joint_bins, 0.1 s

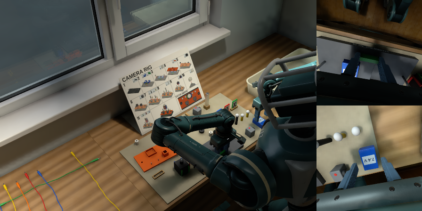R joints 109 69 -123 123 -93 74 55, 364 -297 63, 0 0 -100, -4 -100 0, 56. L joints 95 14 -108 113 87 -72 99, 333 1 46, 1 -1 -100, -1 100 -1, 43. Torso joints 300. Base. Camera -318 773 1188, 62 -43 -65, -61 -79 -5

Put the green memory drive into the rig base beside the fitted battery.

128 128 128 128 128 128 128 130 128 128 128 128 128 128 128 81 128 128 128 128
